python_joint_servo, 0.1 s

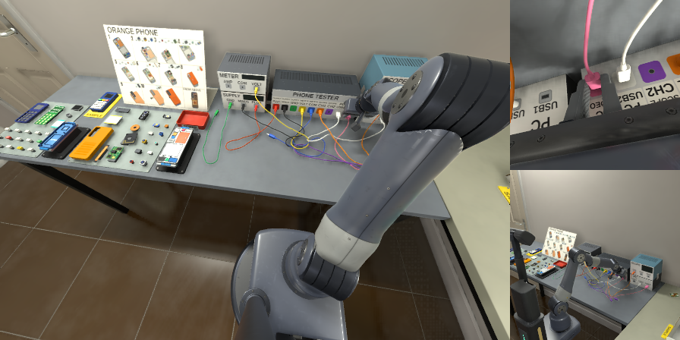R joints 19 34 80 17 33 -28, 641 -157 872, 59 -3 -81, 4 100 0, 19. Torso joints 343. Base. Camera 9 162 1355, 53 7 -84, 13 -99 0
arm.servo_j([0.325, 0.595, 1.391, 0.305, 0.569, -0.492])
arm.gripper.move(0.019)
torso.move(0.343)
base.move(0.000, 0.000, 0.000)

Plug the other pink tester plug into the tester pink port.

arm.servo_j([0.321, 0.619, 1.365, 0.329, 0.549, -0.506])
arm.gripper.move(0.001)
